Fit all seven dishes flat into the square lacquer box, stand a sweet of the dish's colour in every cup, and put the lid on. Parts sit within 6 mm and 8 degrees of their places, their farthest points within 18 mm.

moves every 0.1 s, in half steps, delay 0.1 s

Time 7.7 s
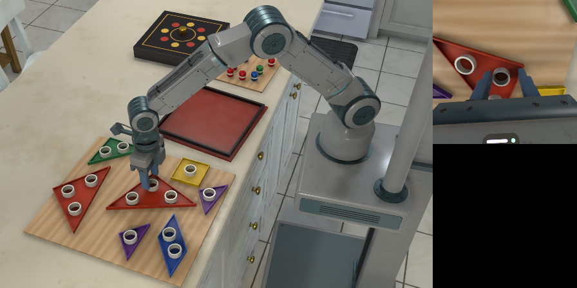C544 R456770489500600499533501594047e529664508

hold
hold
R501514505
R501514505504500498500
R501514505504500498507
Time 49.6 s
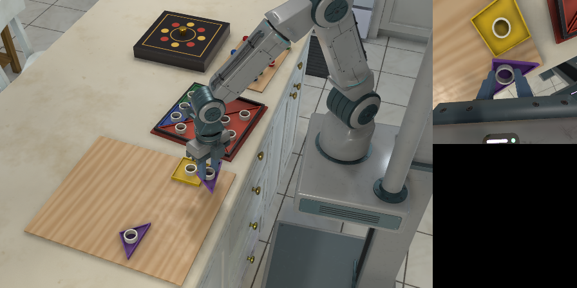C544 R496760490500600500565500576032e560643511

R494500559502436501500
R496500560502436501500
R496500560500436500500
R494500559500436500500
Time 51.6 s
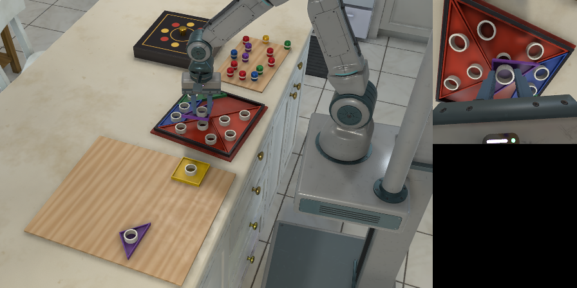C544 R490760553501600500401501487032e557644542

R495502553502442501500
R497512542502454501500
R497522529500468500500
R498524515500482500500
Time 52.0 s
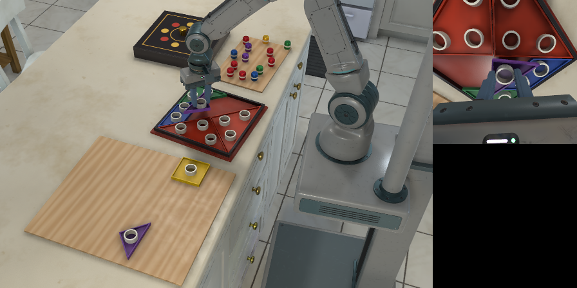C544 R489762562500600500410500456032e556646546

R499516506
R500508500
R500502500500500500500
hold
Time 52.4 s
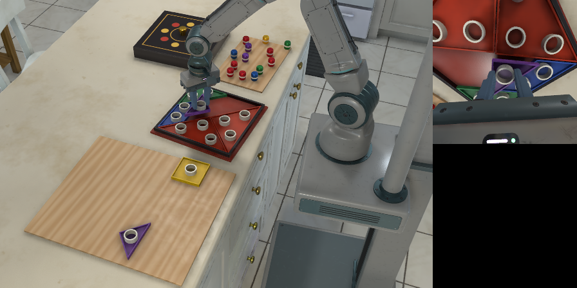C544 R489765563500600500412500452032e554647549

R500500500
hold
R499506497501500498500
R499510497
R501514498
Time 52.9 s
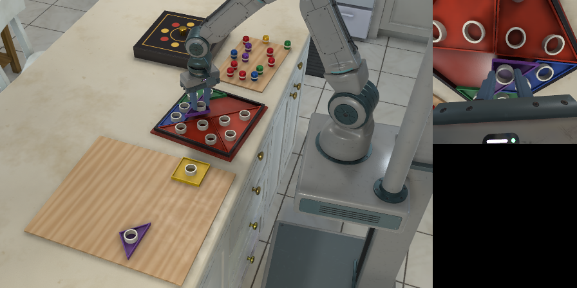C544 R489766563501600501413501452032e553648549

R502514501
R500514500
R500514500
R498512499
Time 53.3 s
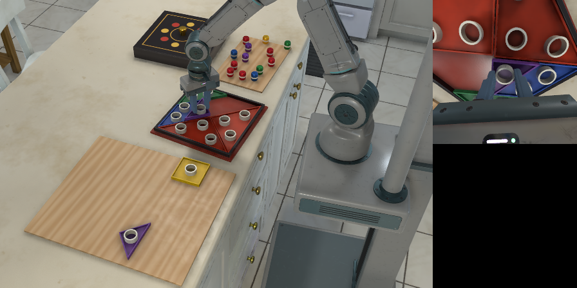C544 R489769563501600501413501452032e551649550

R498510499
R498508499
R498504499
hold
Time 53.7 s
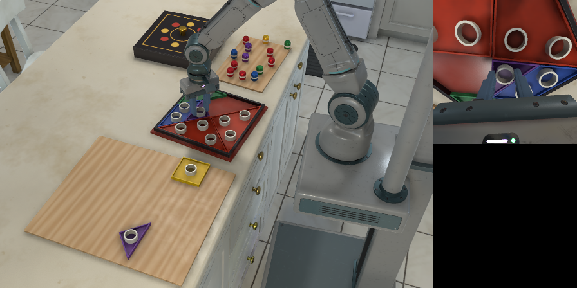C544 R488771563501600501412501452032e550650550

R500500500
hold
hold
R500500500500500500510
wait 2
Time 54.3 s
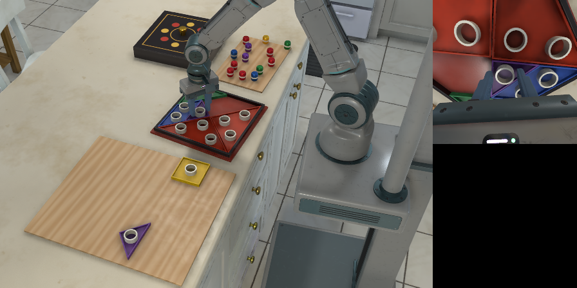C544 R488771563501600501412501452042e550650550

hold
R500496500
R501486498
R496472486500506500505
R488456465500516500500
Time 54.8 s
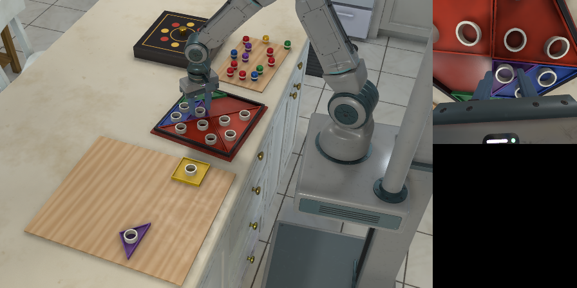C544 R488768562501600501412501453047e551649549

R477458436498532499500
R468474408498546499500
R461490387500556500500
R458498377500560500500
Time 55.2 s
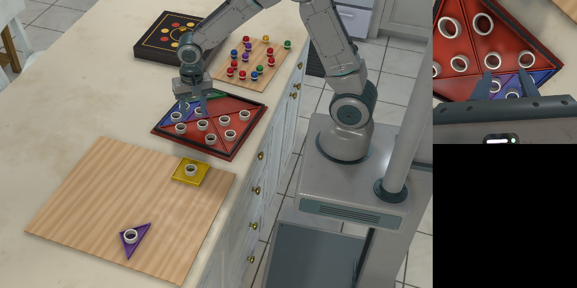C544 R482762543501600500402501483047e550647540

R457500374499562502500
R457500374499564502500
R459500375498564499500
R457500374498562499500e467524430
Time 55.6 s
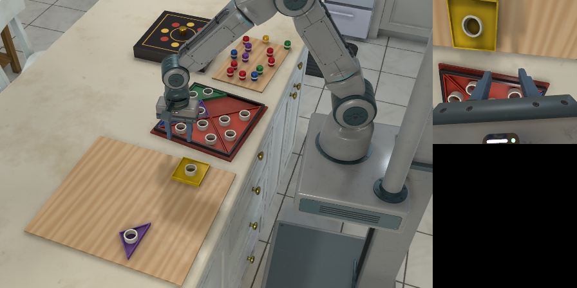C544 R474762519501600500403501523047e545649531

R456500376499562502500
R457500374499564502500
R458498377498564499500
R455500377498562499500
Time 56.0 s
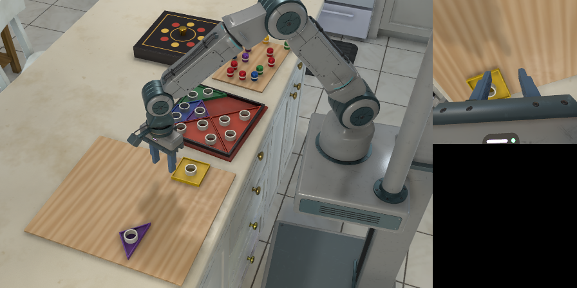C544 R463762489501600500428501569047e536657512

R456500376500562500500
R459500375500564500500
R460500378499562502500
R458500381499560502500
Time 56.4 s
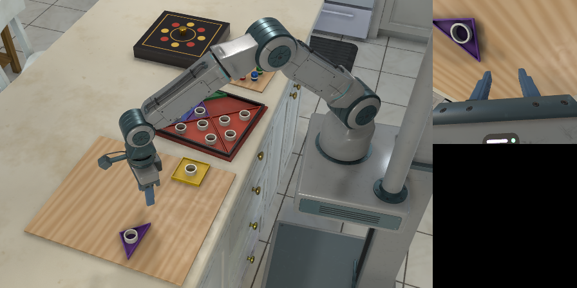C544 R454762462500600500466500594047e529669495

R465508397500552500500
R475522423500538500500
R482526455499524502500
R492520482
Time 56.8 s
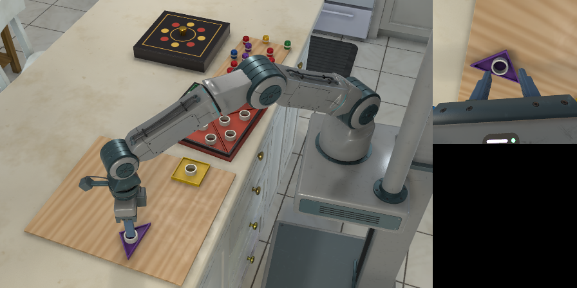C544 R449766445500600501496499600047e524683484

R498512496
hold
hold
hold
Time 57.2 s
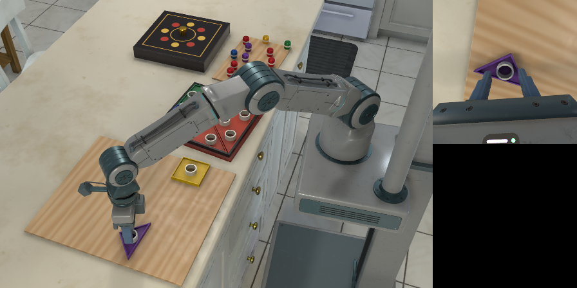C544 R448767444500600500496500600047e524684483

hold
R500500500
R500506500
R500514500
R500518500
R500518500500502500500
